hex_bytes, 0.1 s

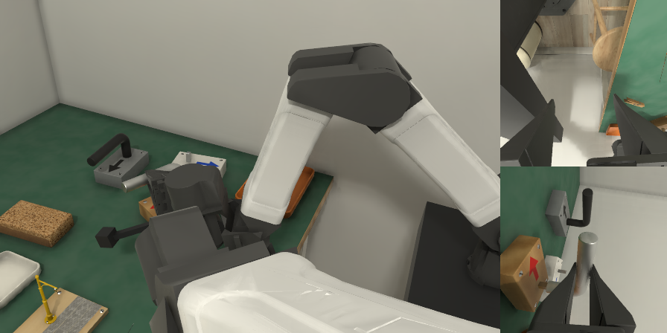R -152 460 634, -36 11 93, -7 -99 9, 18. L 16 447 229, 25 86 44, -93 9 36, 75. Camera 557, 2 56 83, 100 -4 0

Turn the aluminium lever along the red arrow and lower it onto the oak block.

7FF7E480480C801809E43800800800800800800000
